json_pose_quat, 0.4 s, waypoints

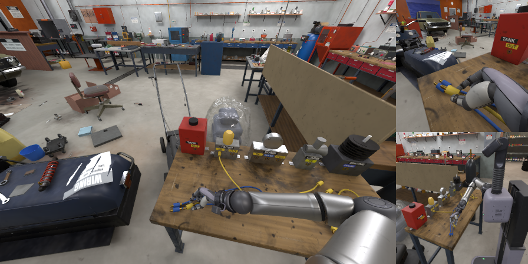R 354 -48 51, -14 73 -67, 98 17 -2, 4, tips 13 28 104, 13 51 106, 6 38 53, -8 36 47. Base. Camera 133 -21 614, 75 -17 -64, -22 -98 0
{"arm": {"position": [0.354, -0.048, 0.051], "rotation": [0.316, -0.589, -0.698, -0.256], "gripper": 0.004, "thumb": [0.013, 0.028, 0.104], "index": [0.013, 0.051, 0.106], "middle": [0.006, 0.038, 0.053], "ring": [-0.008, 0.036, 0.047]}, "base": [0.000, 0.000, 0.000]}

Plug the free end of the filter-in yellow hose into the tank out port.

{"arm": {"position": [0.422, -0.061, 0.062], "rotation": [0.289, -0.645, -0.652, -0.274], "gripper": 0.000, "thumb": [0.017, 0.057, 0.091], "index": [0.019, 0.022, 0.091]}}
